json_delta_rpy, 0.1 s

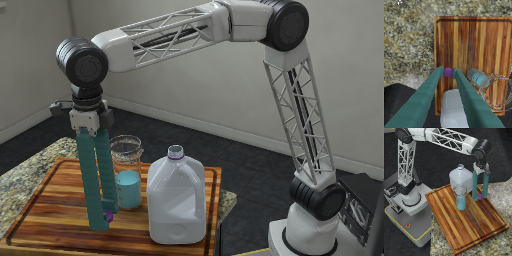R 809 188 115, -1 0 -100, -48 -88 0, 40. Camera 812 1073 849, -23 -84 -49, -96 26 -1

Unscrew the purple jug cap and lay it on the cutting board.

{"arm": {"position": {"x": 0.1, "y": 0.0, "z": -11.8}, "grip": 0.16}}
